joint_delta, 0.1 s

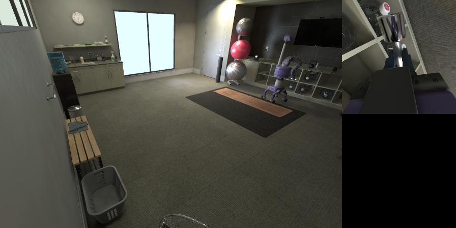R joints -9 27 27 32 -25 -21 60, 498 3 104, 61 1 -79, -79 -1 -61, 18. Torso joints 28. Base. Camera -3982 -3357 1335, 24 85 -47, 96 -27 0

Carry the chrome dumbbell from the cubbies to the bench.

R501499497507511489485482 B454471441
